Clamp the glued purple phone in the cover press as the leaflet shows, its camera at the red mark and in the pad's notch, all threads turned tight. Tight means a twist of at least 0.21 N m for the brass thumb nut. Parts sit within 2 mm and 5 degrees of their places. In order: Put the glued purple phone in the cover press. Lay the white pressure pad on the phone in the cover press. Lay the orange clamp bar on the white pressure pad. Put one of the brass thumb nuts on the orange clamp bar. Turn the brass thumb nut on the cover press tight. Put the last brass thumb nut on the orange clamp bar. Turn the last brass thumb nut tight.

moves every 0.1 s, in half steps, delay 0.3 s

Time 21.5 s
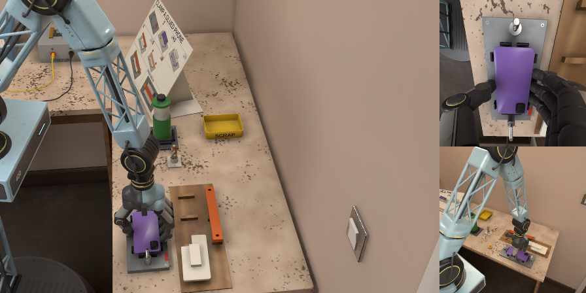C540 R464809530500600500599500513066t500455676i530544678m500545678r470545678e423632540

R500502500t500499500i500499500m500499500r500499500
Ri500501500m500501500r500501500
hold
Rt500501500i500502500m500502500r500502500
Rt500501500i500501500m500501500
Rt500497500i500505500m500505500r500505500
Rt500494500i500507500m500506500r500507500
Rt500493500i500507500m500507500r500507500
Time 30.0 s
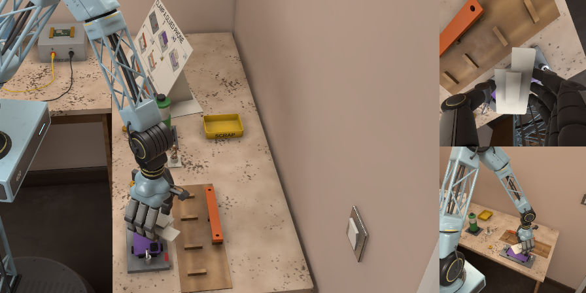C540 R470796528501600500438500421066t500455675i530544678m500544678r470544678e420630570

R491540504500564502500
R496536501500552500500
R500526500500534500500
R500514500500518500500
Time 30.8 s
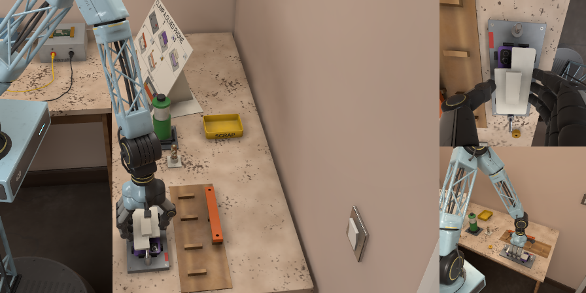C540 R465806531500600500401500485066t500455675i530544678m500544678r470544678e428637578

hold
R498504500
R498510498
R498514498
R500514498
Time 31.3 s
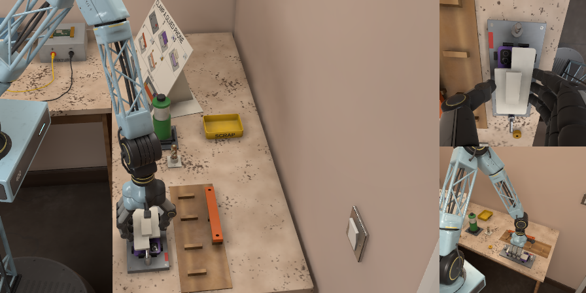C540 R465806531500600500401500485066t500455675i530544678m500544678r470544678e429637578

R500512500
R500508500
R500506500
hold
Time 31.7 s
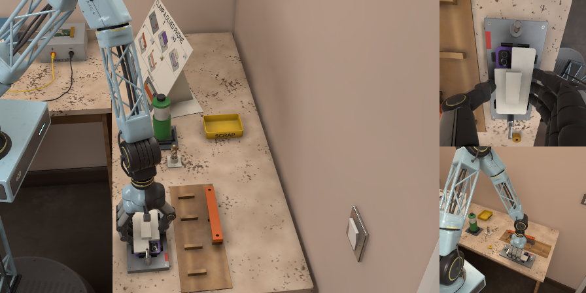C540 R464809530500600500401500485066t500455675i530544678m500544678r470544678e431639576

hold
R500504500t500511498i500494499m500494499r500494499
R500502500t500501500i500500501m500500501r500500501
Rt500499500i500501500m500501500r500501500
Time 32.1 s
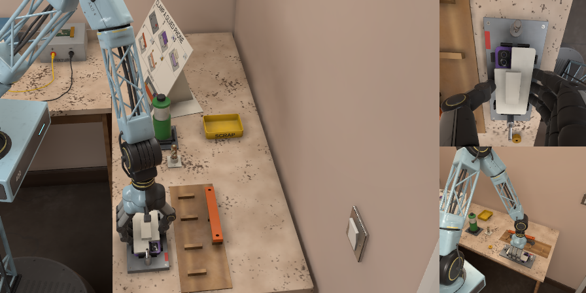C540 R464809530499600500401499485067t500454675i530544678m500544678r470544678e431639577

hold
Rt500500499i500501500m500501500r500501500
Rt500499500i500502500m500502500r500502500
Rt500496500i500506500m500506500r500506500
Rt500495500i500507500m500507500r500507500
Rt500496500i500507500m500508500r500508500
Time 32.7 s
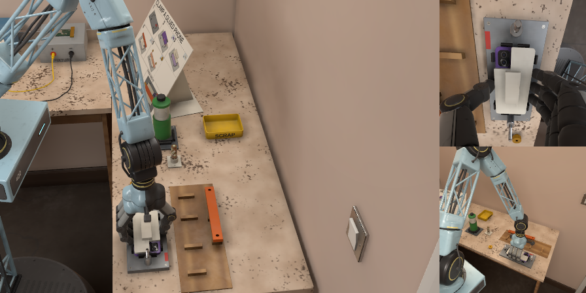C540 R464809530499600500401499485071t500451675i530545678m500545678r470545678e431639577

Rt500499500m500505500
R500500500t500498500i500506500m500506500r500507500
R500498500i500505501m500505501
Ri500505501m500503501r500504501
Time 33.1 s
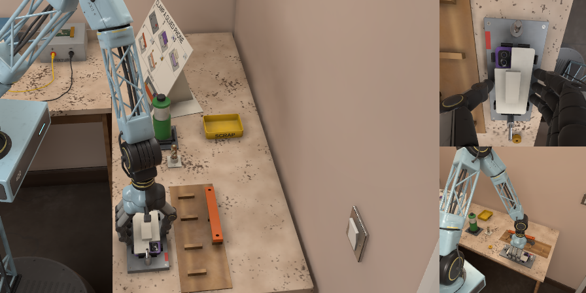C540 R464809530499600500401499485081t500448675i530551678m500551678r470551678e431639577

Ri500499500m500498500r500499500
R500498500i500497500r500497500
Ri500496500r500496500
hold
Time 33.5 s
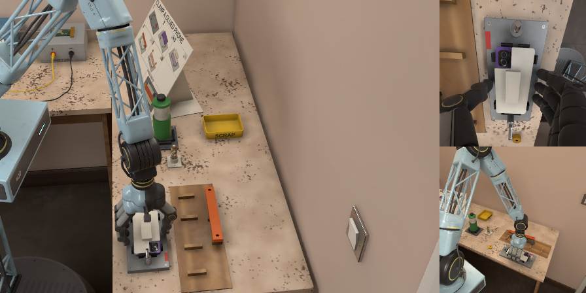C540 R464809530500600500401500485086t500446675i530556678m500556678r470556678e431639576

Rm500499500
R500496500
R500482500
R500464500
R501442504
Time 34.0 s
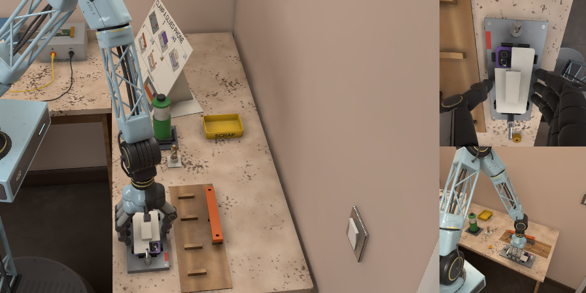C540 R465809530500600500401500485083t500446675i530552678m500553678r470552678e430639576

R511430506t500502500i500498500m500498500r500498500
R541444520496502499500t500506500i500495500m500494500r500494500
R572468532492504500500t500509500i500491500m500491500r500491500
R593488541490504500500t500512500i500489500m500489500r500489500
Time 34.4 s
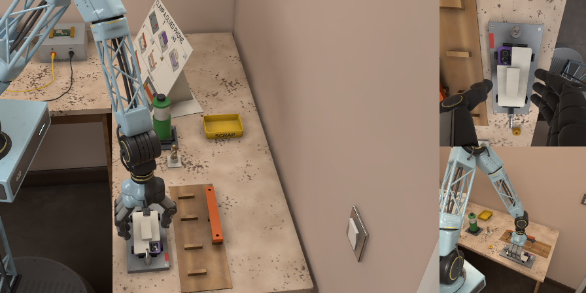C540 R465800531500600500401500485083t500446675i530552678m500552678r470552678e422633580

R598498545492502500500t500512500i500488500m500488500r500488500
R593502541494502499500t500512500i500488500m500488500r500488500
R590506540494502499500t500502500i500499500m500499500r500499500
R586510537t500509498i500495499m500496499r500496499
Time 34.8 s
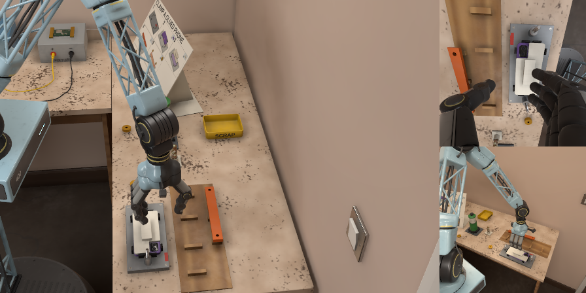C540 R480793537501600495401500488065t500455676i530543678m500543678r470543678e423638594

R579512536497500497500t500501500i500497500m500498500r500498500
R572514532t500504500i500495500m500495500r500495500
R566514529
R547510521t500507499i500497499r500497499
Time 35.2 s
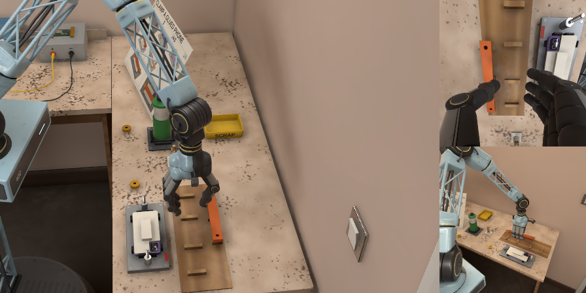C540 R497794545500600491401499489052t500462675i530537678m500537678r470537678e429646601

R529506512t500500501i500499500r500499500
R511502506t500502500i500498500m500499500r500498500
R504500501t500498501i500500501r500500501
hold
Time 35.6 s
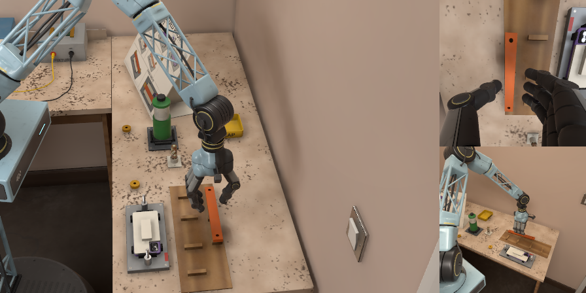C540 R510797551501600490401500489043t500466675i530532678m500533678r470532678e435654606

R498498498500500500500i500501500
hold
R500500500
hold
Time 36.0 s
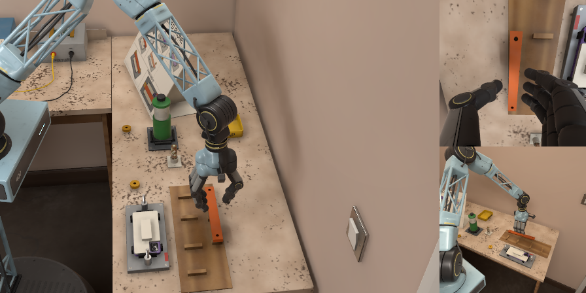C540 R512797551501600490401500489042t500466676i530531679m500532678r470532678e436655606

hold
R500512498
R499526496502500500500
R499534494
R499536494
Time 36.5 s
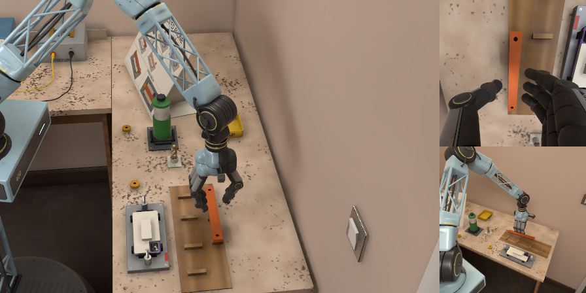C540 R512797551501600490401500489042t500466676i530532678m500532678r470532678e435655606

R497530497
R500526498
R500522498
R500522498
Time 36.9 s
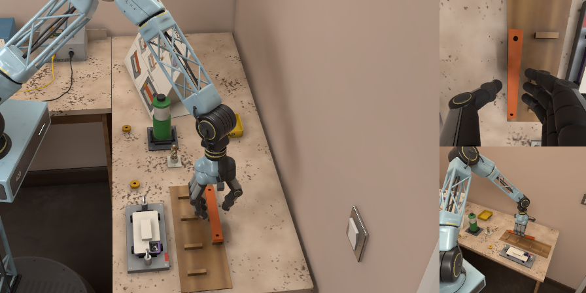C540 R512805550501600491401500489042t500466676i530532678m500532678r470532678e439658604

R500520498
R500516498
hold
R500502500
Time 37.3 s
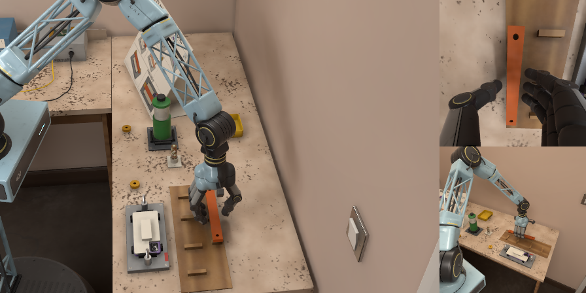C540 R512810550501600491401500489042t500466676i530532678m500532678r470532678e442661604

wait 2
R500502500500500500500t500504500i500496500m500497500r500496500
Rt500507500i500493500m500494500r500493500
Rt500510500i500490500m500491500r500489500
Rt500512500i500488500m500489500r500488500
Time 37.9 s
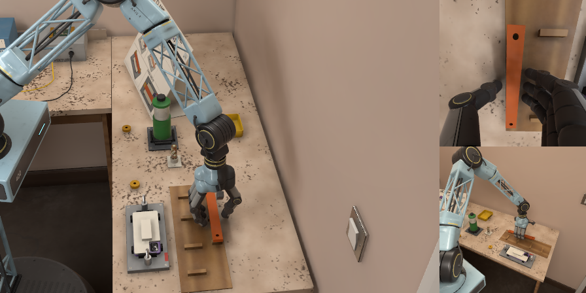C540 R512811550501600492401500489042t500466676i530532678m500531678r470531678e443661603

Rt500501500i500499500m500501500r500499500
Rt500505498i500499499m500498499r500499499
Rt500512494i500496497m500494497r500496497
Rt500517492i500491496m500490497r500492497
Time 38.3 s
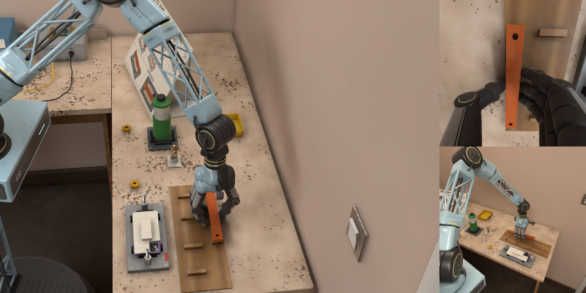C540 R511811550501600492401500489028t500475677i530523679m500525679r470523679e443661603

R500490500502500500500
R502472500504500499500t500516494i500488496m500489497r500489497
R502452498506500501500t500515495
R497438497509500502500i500488497
